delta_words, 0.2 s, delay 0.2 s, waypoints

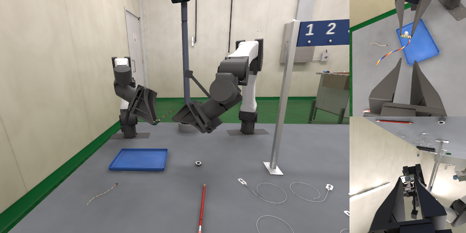R -82 202 571, 77 30 -56, 45 38 81, 24. L 1 182 543, -76 63 17, 48 36 80, 24. Camera 369, -1 31 95, 100 3 0

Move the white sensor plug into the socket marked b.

R away 1 tipaway 1 close 10 L up 1 tipaway 0
